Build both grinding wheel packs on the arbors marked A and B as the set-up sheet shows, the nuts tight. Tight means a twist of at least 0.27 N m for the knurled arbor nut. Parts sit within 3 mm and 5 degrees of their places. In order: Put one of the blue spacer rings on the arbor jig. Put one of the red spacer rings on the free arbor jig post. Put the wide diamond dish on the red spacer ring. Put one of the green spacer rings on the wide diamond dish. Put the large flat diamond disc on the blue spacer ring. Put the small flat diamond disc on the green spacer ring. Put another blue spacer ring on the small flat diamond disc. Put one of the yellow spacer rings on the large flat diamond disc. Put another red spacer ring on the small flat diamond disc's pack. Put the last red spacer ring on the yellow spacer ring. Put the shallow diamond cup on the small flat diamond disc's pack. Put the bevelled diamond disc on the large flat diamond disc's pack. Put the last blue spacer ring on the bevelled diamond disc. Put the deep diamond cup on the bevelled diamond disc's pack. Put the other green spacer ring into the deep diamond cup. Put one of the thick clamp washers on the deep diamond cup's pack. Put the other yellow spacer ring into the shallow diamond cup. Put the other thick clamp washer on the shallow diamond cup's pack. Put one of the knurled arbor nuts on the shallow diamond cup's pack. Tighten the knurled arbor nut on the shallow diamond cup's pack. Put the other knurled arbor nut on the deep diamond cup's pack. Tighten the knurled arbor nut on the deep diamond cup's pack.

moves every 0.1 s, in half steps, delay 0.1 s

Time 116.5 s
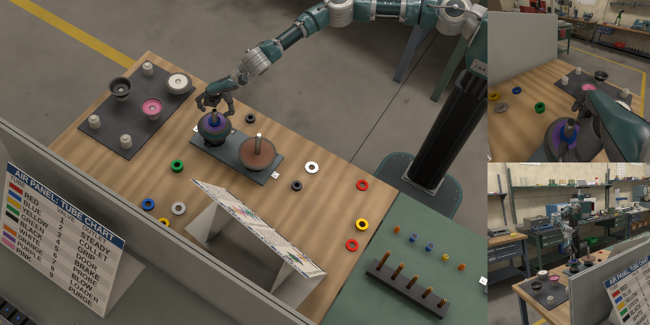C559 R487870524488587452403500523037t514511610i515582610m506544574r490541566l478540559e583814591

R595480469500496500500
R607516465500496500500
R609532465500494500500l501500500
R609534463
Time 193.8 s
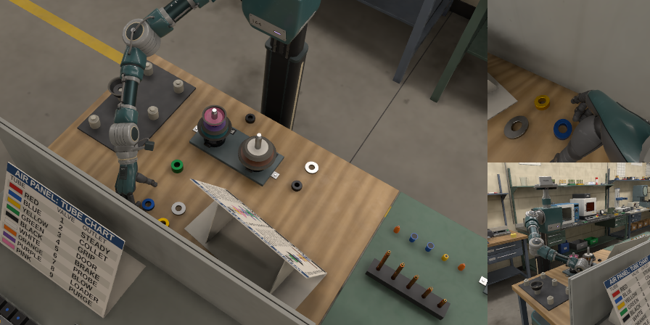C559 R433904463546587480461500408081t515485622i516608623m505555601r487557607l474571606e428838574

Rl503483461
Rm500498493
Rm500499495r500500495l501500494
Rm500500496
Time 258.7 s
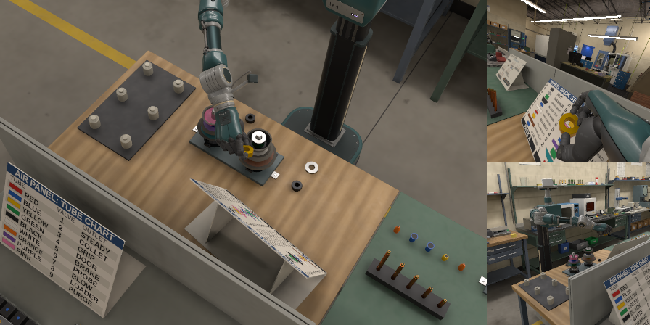C559 R513837467545581463491463408021t517522607i517571607m506545566r490542558l479541553e487800589

B484512500
hold
hold
hold
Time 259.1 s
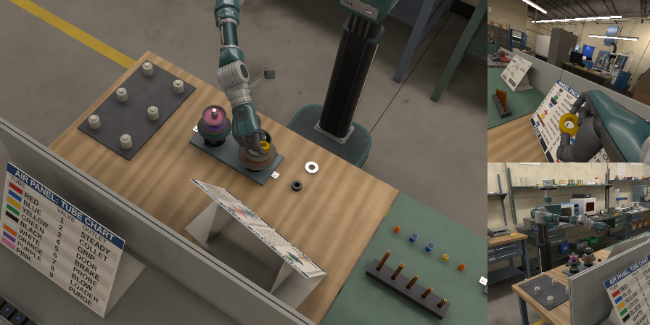C559 R522837470545581463491463408021t517522607i517571607m506545566r490542558l479541553e496800592

hold
hold
hold
hold
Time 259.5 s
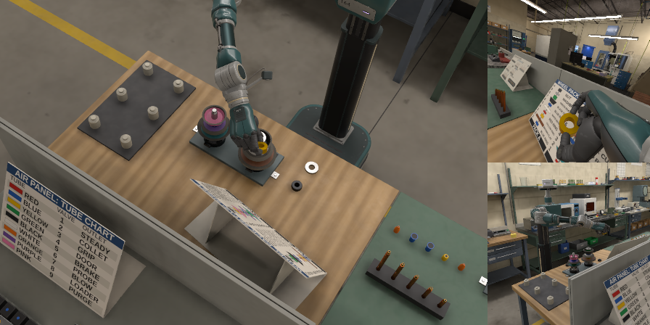C559 R521837470545581463491463408021t517522607i517571607m506545566r490542558l479541553e496800592

hold
R502500504
R494500516502496500500
R483504533506490500500
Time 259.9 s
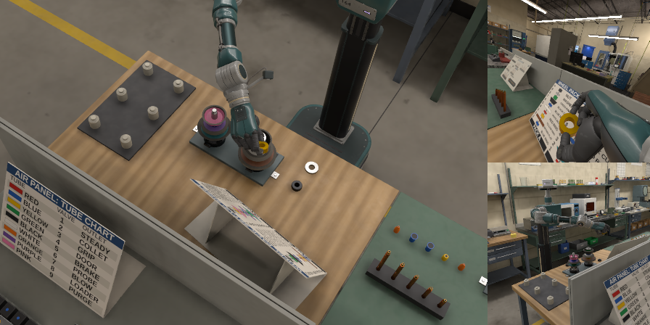C559 R521837470545581463491463408021t517522607i517571607m506545566r490542558l479541553e496800592

R466518557510484500500
R456530573514480500500
R447540582516476500500t500503499e483530537
R447540584518476501500i500495499m500500499e485520532
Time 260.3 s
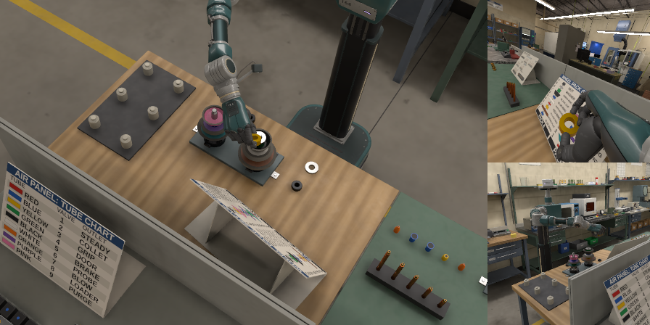C559 R515841480548583472500469405021t517522607i517571607m506545566r490542558l479541553e492804598

R449542586518476501500t500504499i500494499m500500498r500500499l500500499e487518532
R449542586518474503500t500505498i501493498r500501498e491518526
R449538584516474502500t500506498m500500498l500501499e493512518
R449542584518474505500t500507498i501492497l500501499
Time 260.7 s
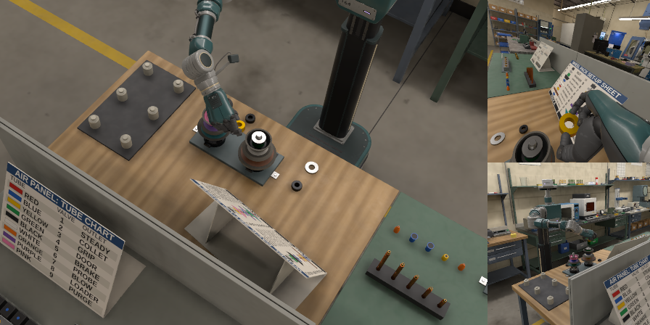C559 R504849498551586490516480403021t517522607i517571608m506545564r490542557l478541552e489808605

R449542586518476505500
R449538584518476505500
R451540583516476506500
R456538575514478506500
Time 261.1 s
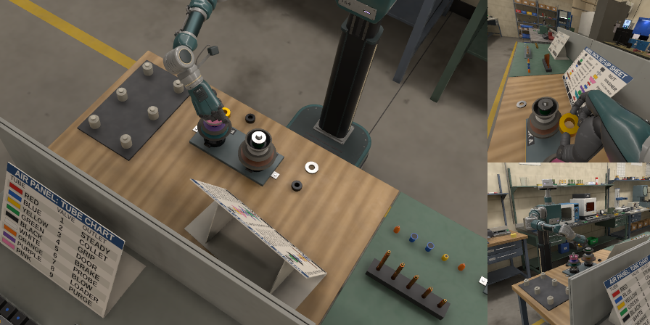C559 R493858515549587508532491406021t517522607i517571608m506545563r490543556l478542551e488810609

R468530557512484504500
R483522535508488504500
R496512516
R502504506t500504499i501494498r500500499
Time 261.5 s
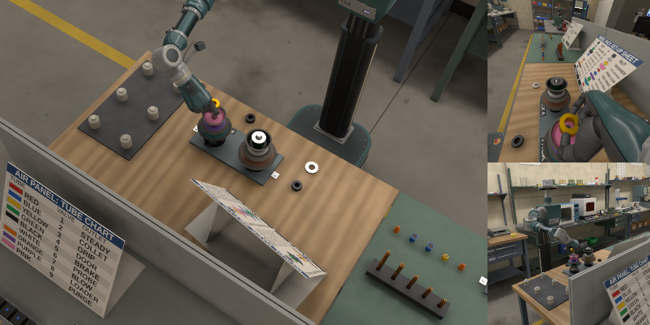C559 R486864528544587520543499410021t517522607i517571608m506545563r490543556l478542551e488812610

Rt500502499i500496499r499500500
Rm500500501r500499501l501499501
Ri501496499m500500502r500499502
R506504496502500500500l501499502
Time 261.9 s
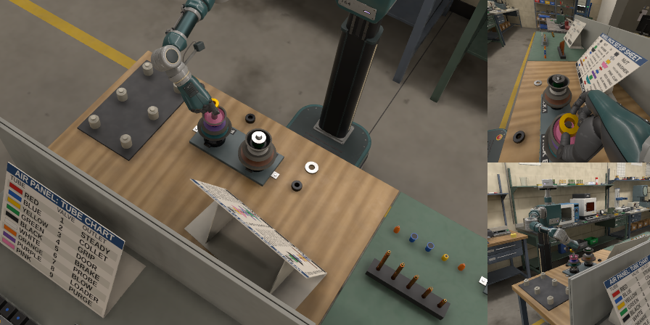C559 R485865528543588521545500410021t517522607i517571608m506545563r490543556l478542551e488812610

R512512490504500500500e509500478
R514520488
R510524492
R506526498
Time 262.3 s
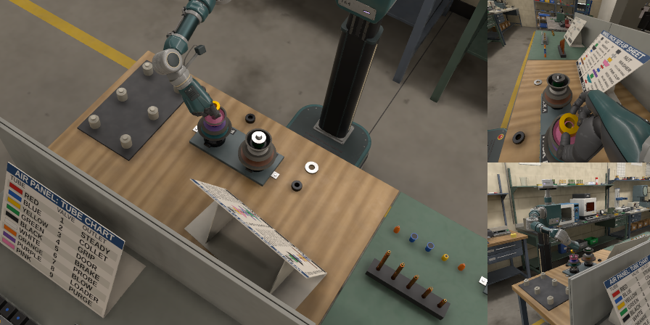C559 R486867527543587523545501411021t517522607i517571608m506545565r490542558l479541553e489812608

R502526502
R502524502
R504526502
R504524502
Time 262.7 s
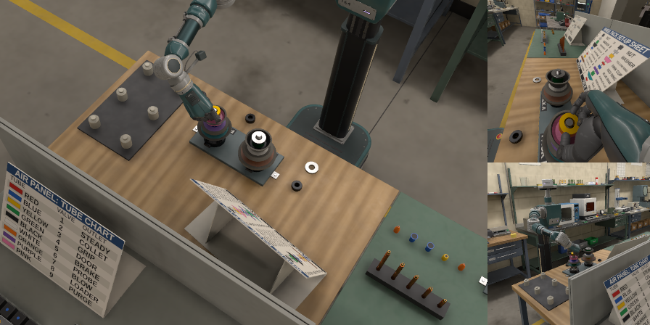C559 R487873526544587523545501410021t517522607i517571608m506545565r490542558l479541553e490815606

R504518500500500500500
R504510500
Rm500500501
Rt499504499i500495498
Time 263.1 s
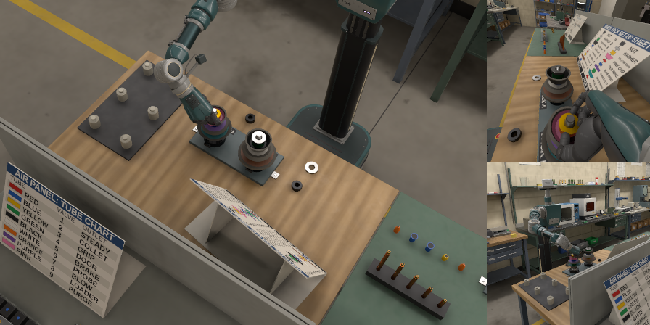C559 R487876526544587523545501410021t518521607i517571608m506545565r490542558l479541553e490817605

Ri500494498m500500499r500501499l500501499
Rt499505499m500500498r500501498
R502498500t499506498i501493497l500501498
Rm500500498
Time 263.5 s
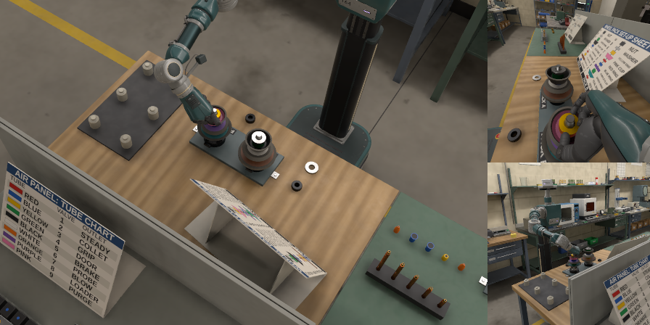C559 R487876526544587523545501411021t518521607i517570608m506545565r490543557l478542552e490817605

Ri501493498
hold
hold
hold
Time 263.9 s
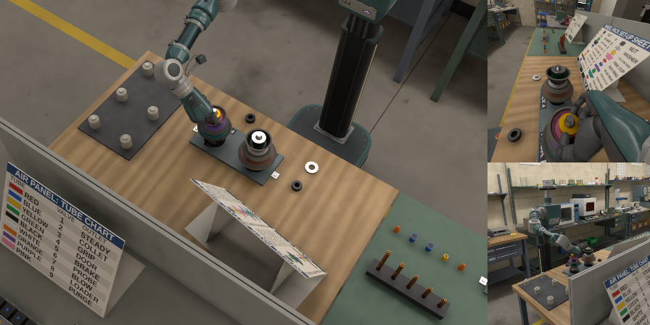C559 R487876526544587523545501411021t518521607i517570608m506545563r490543556l478542551e490817605

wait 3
Rt499503499i500497499
Rt500499500i500500501
Ri500501500
Rt500498500i500502500
Rt499498500i499503500
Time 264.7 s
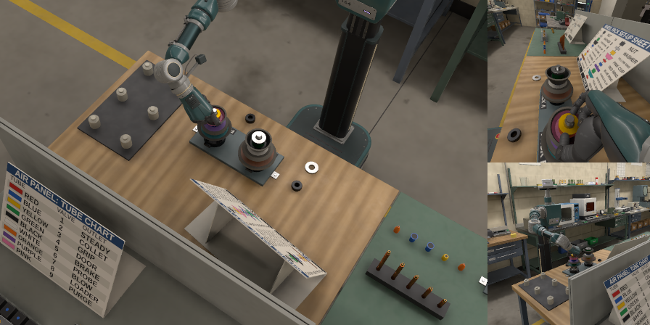C559 R487876526544587523545501410022t518520607i517571608m506545563r490543556l478542551e490817605

Rt498497500i499504500
Rt497494501i499508500m500499505r500499504l500500502
Rm500499506l501498505
Rt497495501i499507500m500501507l500498503
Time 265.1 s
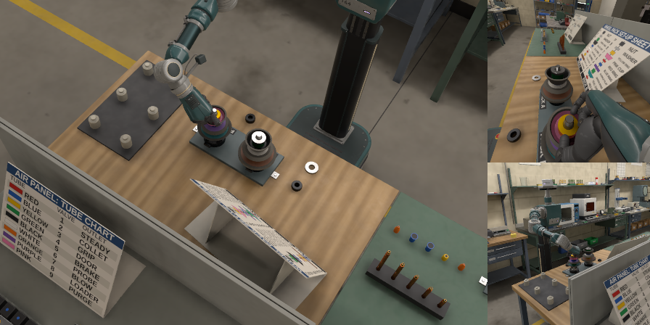C559 R486876526544587523545501410027t517517607i516575608m506544564r490542557l478542551e490817605

Ri499506500m500500506r500497504l501498505
R506488502i499506500m500500505r500498504l500499504
R508468504
R528454511498502502500i500501500m500500502r500500502l500500502
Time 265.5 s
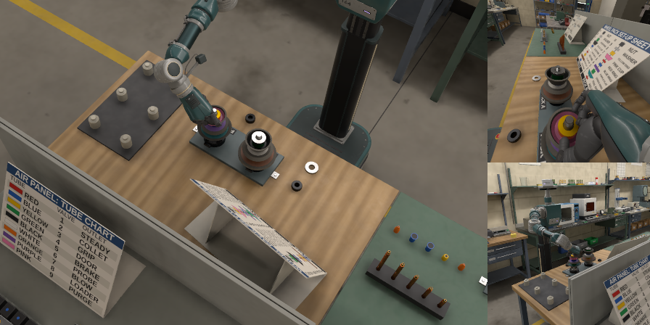C559 R487875526544587523545501410033t515514608i516580607m506544572r490540563l479539557e490816605

R561452520498502504500t501502499i500497501r500500502
R593476529498504506500t502503499
R609506533496504506500i500497500r500501501e482492573
R615528534496504506500e488500562
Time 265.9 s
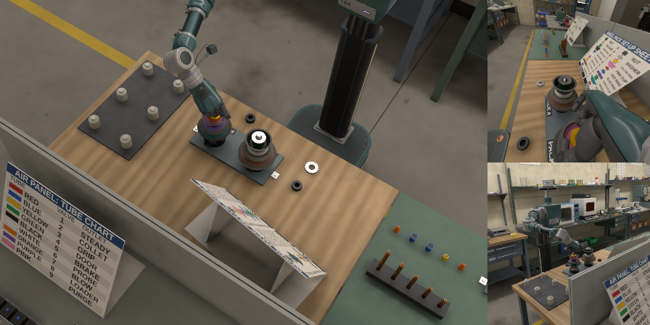C559 R496868529542588521543501410032t515514607i516580608m506544574r490540565l478539559e486812617

R615536534496504506500e492502550
R615538532496506506500e495502536
R615538532496506506500e497502522
R615538522496504506500e500504502
